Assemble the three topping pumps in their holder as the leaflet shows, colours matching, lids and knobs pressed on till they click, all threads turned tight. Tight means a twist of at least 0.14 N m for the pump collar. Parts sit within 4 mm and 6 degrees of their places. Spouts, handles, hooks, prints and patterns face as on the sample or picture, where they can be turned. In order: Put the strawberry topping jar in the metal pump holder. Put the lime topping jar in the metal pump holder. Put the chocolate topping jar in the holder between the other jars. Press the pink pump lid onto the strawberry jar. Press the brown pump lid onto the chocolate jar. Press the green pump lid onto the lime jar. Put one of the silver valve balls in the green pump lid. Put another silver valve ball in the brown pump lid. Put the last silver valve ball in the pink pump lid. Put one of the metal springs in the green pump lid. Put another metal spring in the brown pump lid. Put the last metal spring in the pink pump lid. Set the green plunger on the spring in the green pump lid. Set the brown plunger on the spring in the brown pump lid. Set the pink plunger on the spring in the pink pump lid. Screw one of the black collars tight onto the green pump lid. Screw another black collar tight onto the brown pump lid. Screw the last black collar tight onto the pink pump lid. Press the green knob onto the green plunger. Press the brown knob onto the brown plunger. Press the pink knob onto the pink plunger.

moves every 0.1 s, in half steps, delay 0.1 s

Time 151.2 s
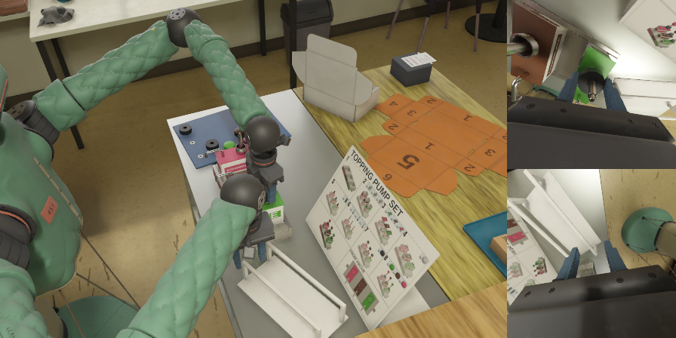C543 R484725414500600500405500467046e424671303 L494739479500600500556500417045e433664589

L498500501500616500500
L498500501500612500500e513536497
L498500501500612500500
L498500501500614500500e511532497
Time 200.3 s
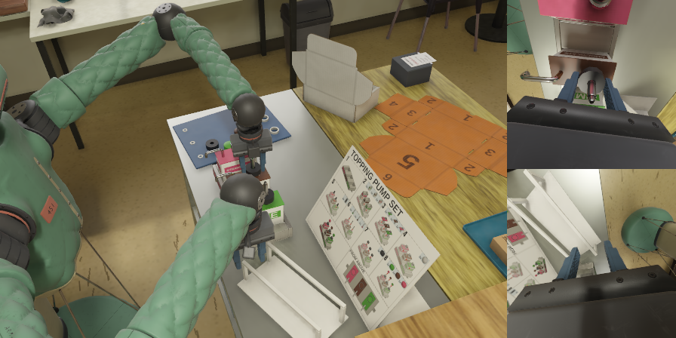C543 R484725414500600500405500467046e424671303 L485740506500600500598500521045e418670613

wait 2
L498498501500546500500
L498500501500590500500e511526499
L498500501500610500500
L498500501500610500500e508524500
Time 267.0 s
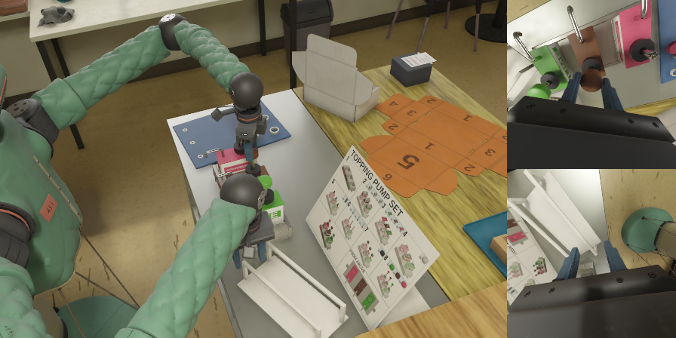C543 R484725414500600500405500467046e424670303 L484724506500600500523500597038e420680614

hold
hold
L497494503
L497474505
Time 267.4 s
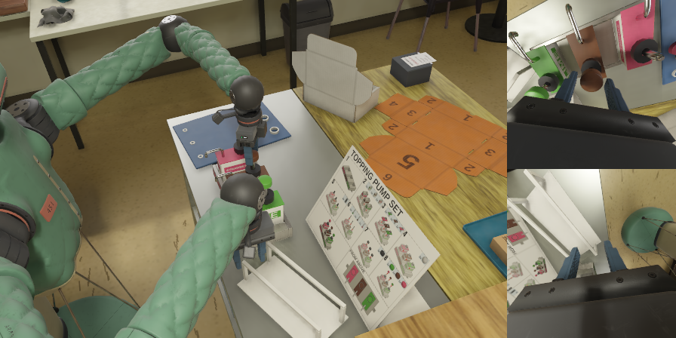C543 R484725414500600500406500467046e424670303 L485726506500600500523500597051e420681614

L497450512
L495436536500498500500e482478514
L492440562500496500503e468480527
L489464588500496500500e453498546
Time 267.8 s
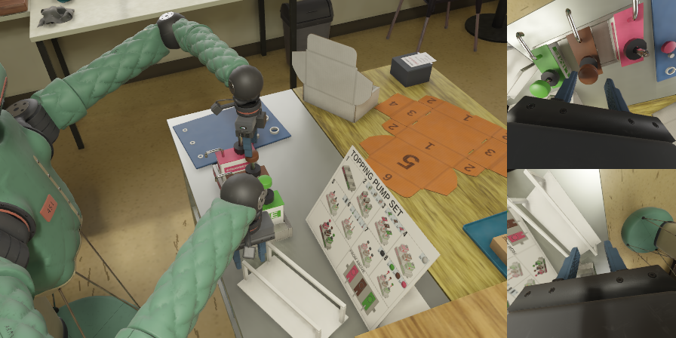C543 R484725414500600500406500467046e424670303 L484718510500600500523500597051e417678616

L488492600500496500500e447516554
L490514609500494500500e444528556
L489528605500494500500e445532552
L489540598500494500500e446536548
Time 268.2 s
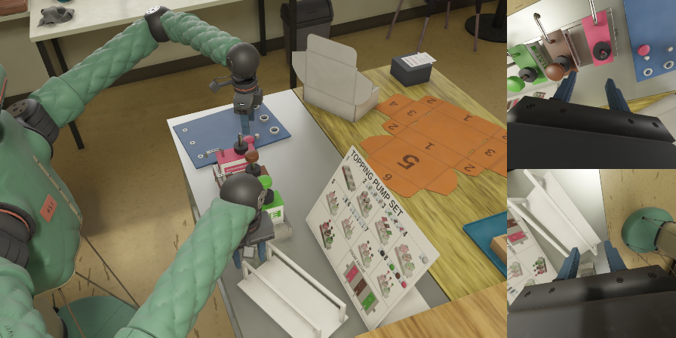C543 R484725414500600500406500467046e424670303 L482715530500600500519500598054e405679628

L490544593500494500500e447536544
L490552593e448536540
L491558591500496500500e449534536
L490564584502494501500
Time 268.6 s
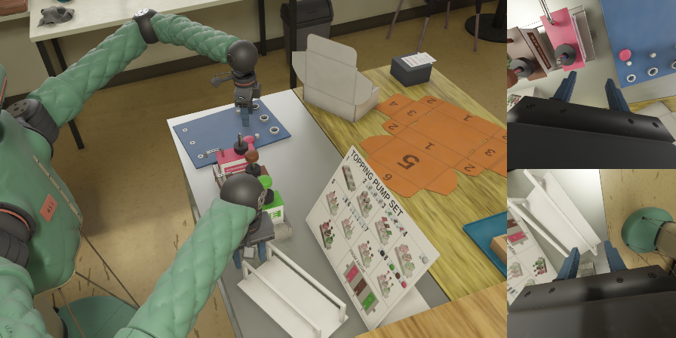C543 R484725414500600500405500467046e424671302 L481725550500600500515500599054e391686639

L491568580
L493574575501496498500
L493580566501496498500
L492584554500496500500e476536514
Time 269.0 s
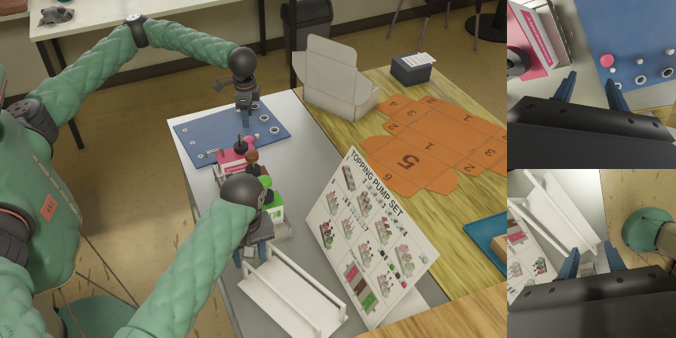C543 R484725414500600500405500467046e424671303 L479740568500600500512500599054e380693646

L495584542e483532510
L497570526e495524503
L497554512
L498524501
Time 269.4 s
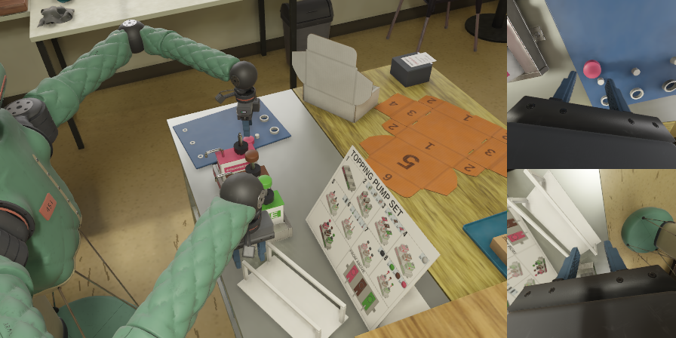C543 R484725414500600500405500467046e424670302 L478759577500600500510500599054e374700649

hold
hold
hold
hold
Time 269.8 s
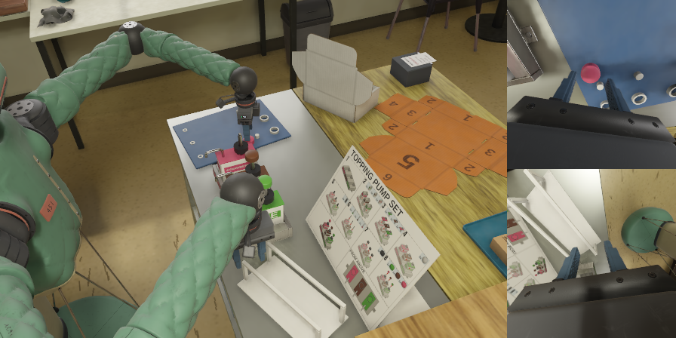C543 R484725414500600500406500467046e424671303 L478762578500600500510500599054e374701649

hold
L501498498
L501496496
hold
hold
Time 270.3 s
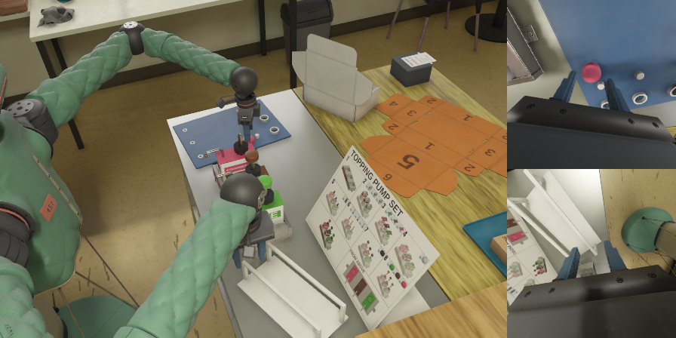C543 R484725414500600500405500467046e424671303 L479762577500600500510500599054e374701649

hold
L496516499
L496534499
L496538501
L498528501
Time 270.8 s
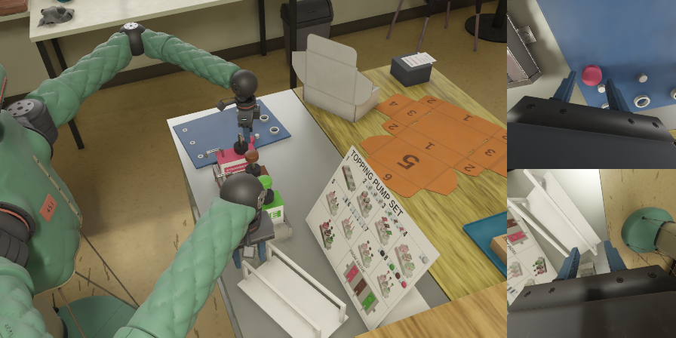C543 R484725414500600500406500467046e424671303 L478764577500600500510500599054e374703649

L498514499
hold
hold
L498498499500498500474
L498498499
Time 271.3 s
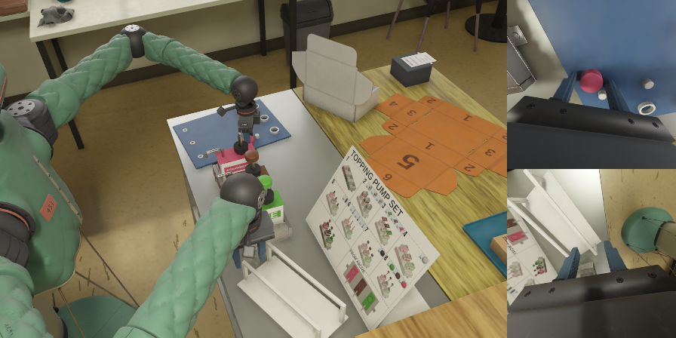C543 R484725414500600500405500467046e424671303 L478770577500600500510500599054e374704649

hold
hold
hold
hold
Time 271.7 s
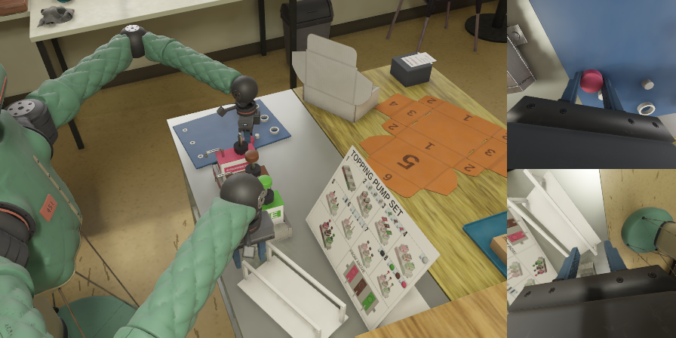C543 R484725414500600500405500467046e424671303 L478770577500600500509500600038e374704649

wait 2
L499470498
Re509502506 L497440495e509478496
L497414487e514470493
L497400479e521468489
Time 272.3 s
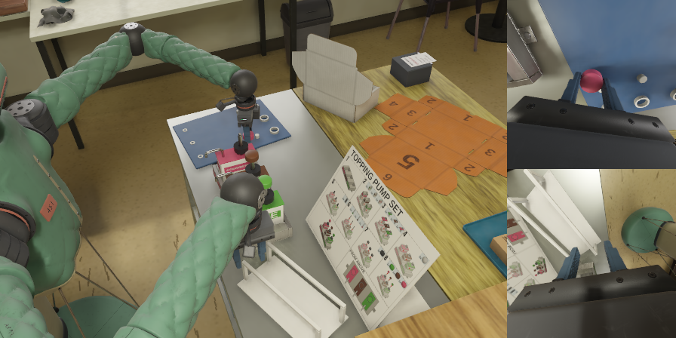C543 R484725414500600500406500467046e424671303 L478764577500600500509500600038e374702649

L496396466e529466485
L495396457e534464482
L495400447
L493408440
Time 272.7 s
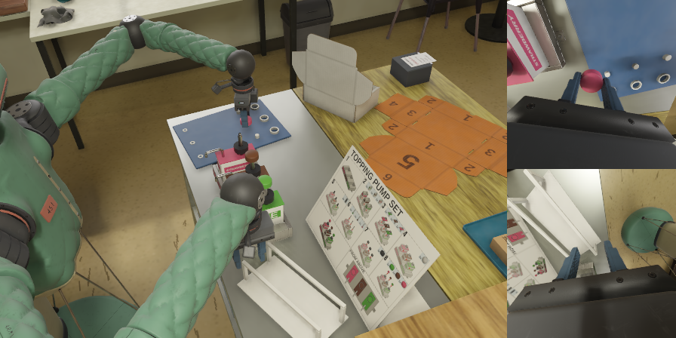C543 R484725414500600500405500467046e424671303 L478741569500600500509500600038e377694647

L491414430
L492420421
L491430415e560464462
L491444409e561462458
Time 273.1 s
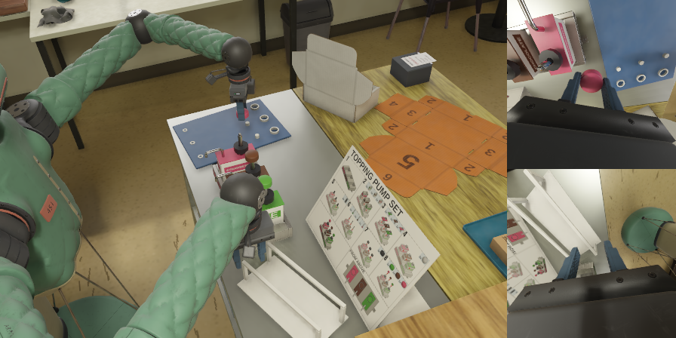C543 R484725414500600500405500467046e424671303 L476723554500600500509500600038e386687642

L491466409
L491492415
L494516443
L495530470
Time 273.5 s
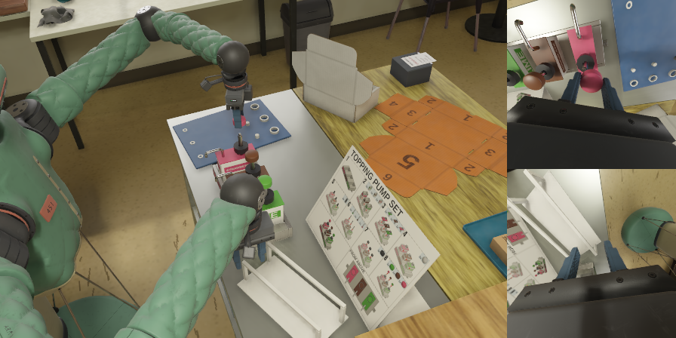C543 R484725414500600500406500467046e424671303 L475718537500600500509500600038e397681634

L496522493
hold
L498496501
hold
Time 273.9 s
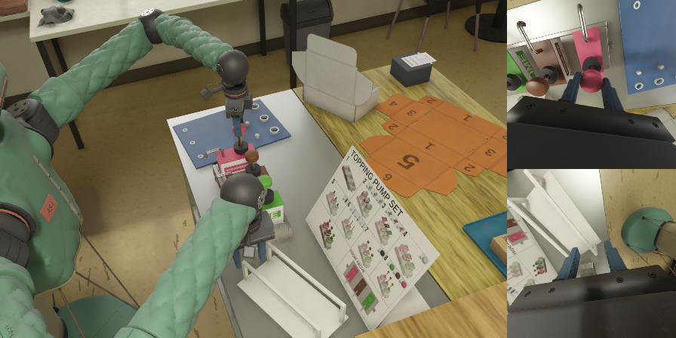C543 R484725414500600500406500467046e424671303 L475722533500600500509500600038e399683633

hold
L498506501
L497514503
L497516503
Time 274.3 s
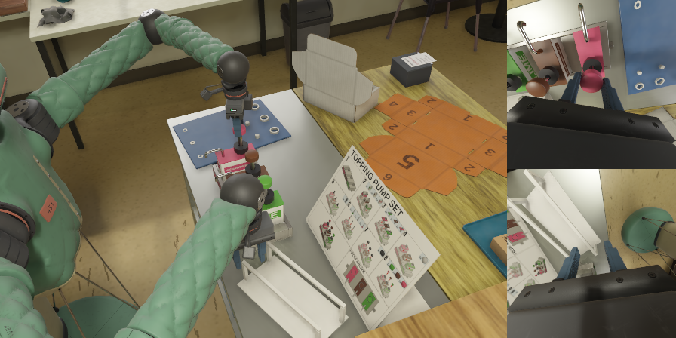C543 R484725414500600500405500467046e424671303 L475724533500600500509500600038e400683633

L498512501e505502497
Le505500497
hold
hold
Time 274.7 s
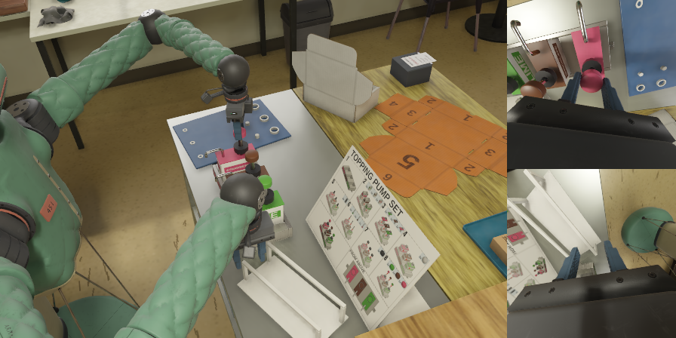C543 R484725414500600500406500467046e424671303 L475726533500600500509500600038e399683633

hold
hold
L495498503
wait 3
L498510501
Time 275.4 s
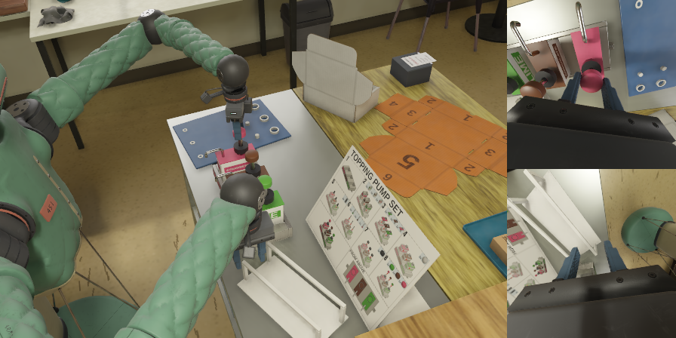C543 R484725414500600500405500467046e424671303 L475726533500600500509500600038e399684633

L498524501
L498532501
L498542501
L498544501
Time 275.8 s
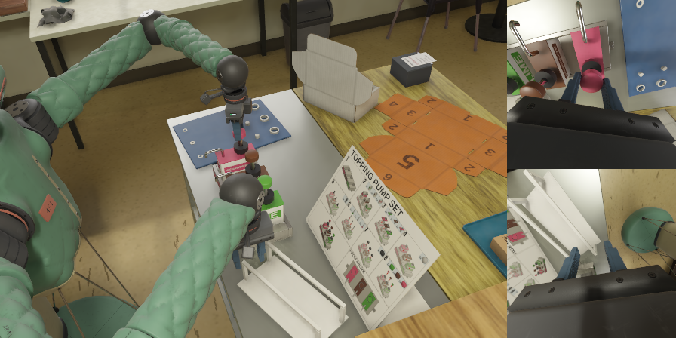C543 R484725414500600500405500467046e424670303 L475727533501600500509500600038e399684634

hold
L498542501499502504500
hold
hold
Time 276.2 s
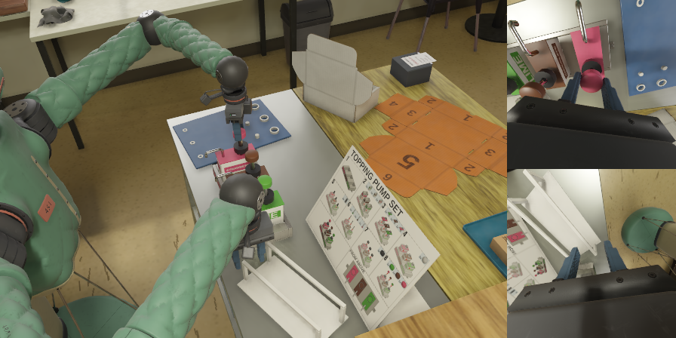C543 R484725414500600500406500467046e425671303 L475727533501600500510500600038e399685633

L498526501
L498510501
L496494501
L496478501
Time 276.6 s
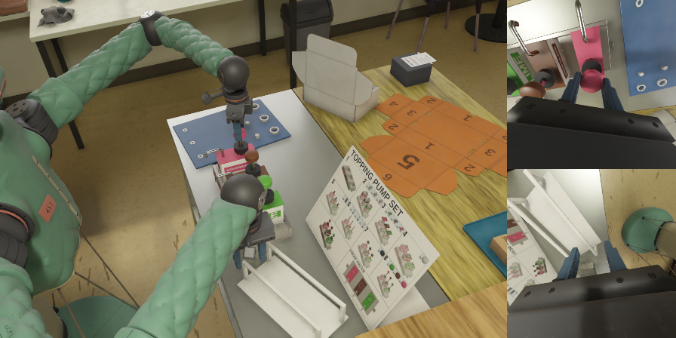C543 R484725414500600500405500467046e424671303 L475727533500600500510500599038e400685633

L494468500e503484495
L494470500
L496484501
L498492501
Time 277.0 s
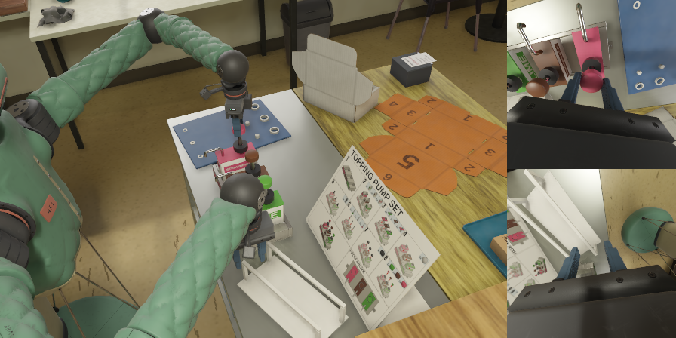C543 R484725414500600500405500467046e424671302 L475722533500600500510500599038e399682633

hold
hold
hold
L498502501
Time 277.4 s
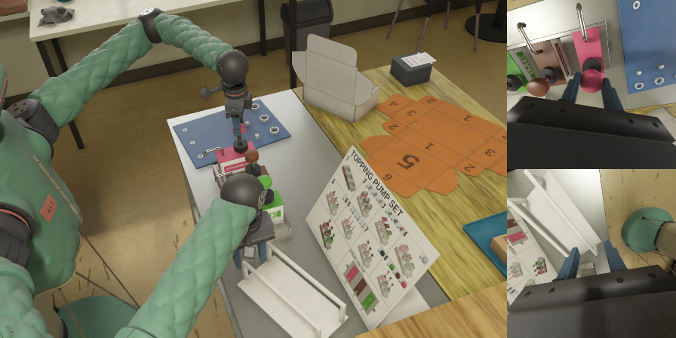C543 R484725414500600500405500467046e424671303 L475722533500600500510500599038e399682633

L498510501
L498518501
L498520501500500500512
L498514501
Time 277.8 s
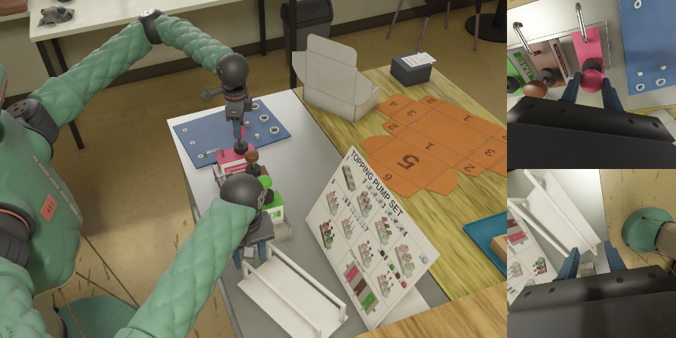C543 R484725414500600500405500467046e424671303 L475725533500600500510500599038e399683633

hold
hold
L496496501
L497478503
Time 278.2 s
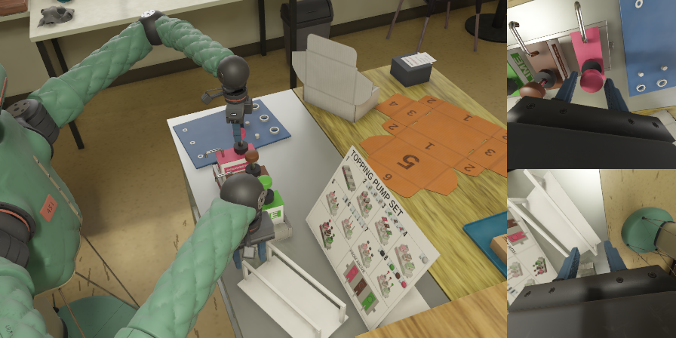C543 R484725414500600500405500467046e424671303 L475727533500600500510500599050e399684633

L496456507
L488438522e489476503
L481428541
L475430556
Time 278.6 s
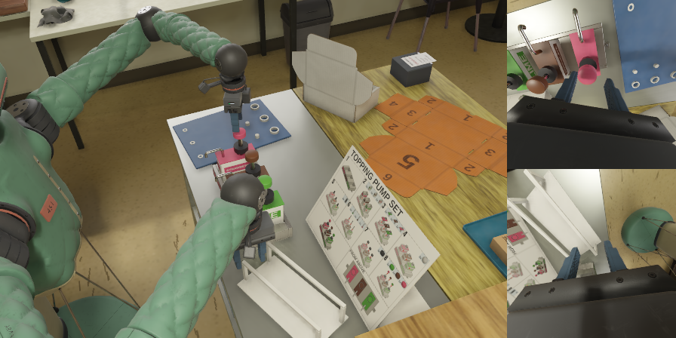C543 R484725414500600500406500467046e424671303 L473717536500600500510500599050e397681634

L473438565
L472444567
L476450560e461494521
L480458544e472490513
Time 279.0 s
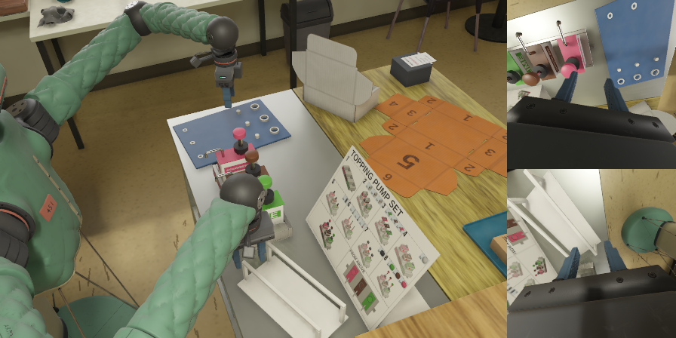C543 R484725414500600500405500467046e424671302 L468704549500600500510500599050e387678640

L487470528
L493482513
hold
hold
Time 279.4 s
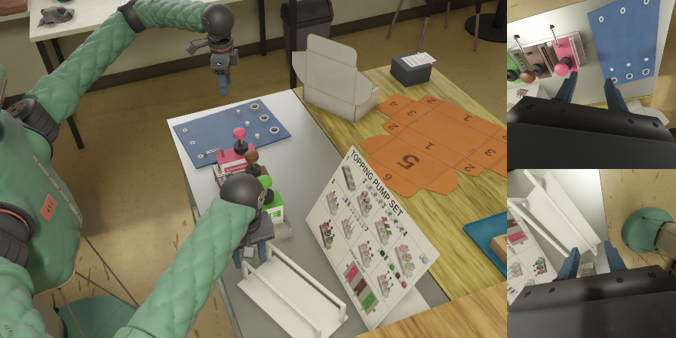C543 R484725414500600500405500467046e424671303 L466699555500600500510500599050e382676642

hold
hold
hold
hold
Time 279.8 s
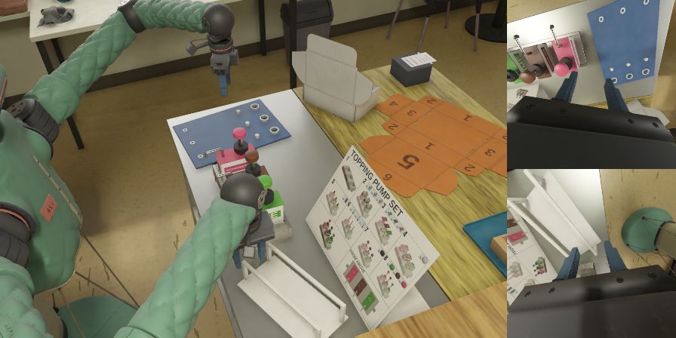C543 R484725414500600500406500467046e424671303 L466699555500600500510500599050e382676642

hold
hold
hold
hold
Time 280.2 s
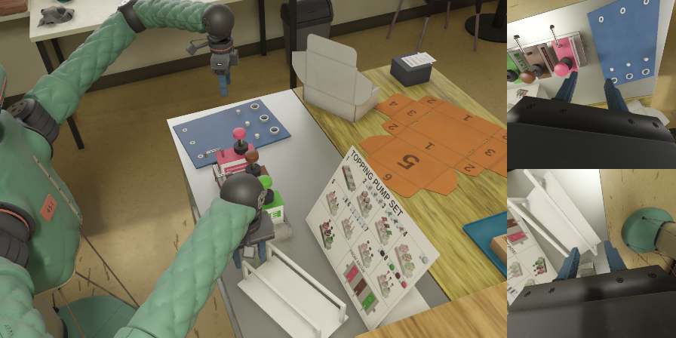C543 R484725414500600500406500467046e424671303 L466699554500600500510500599050e382676642

done
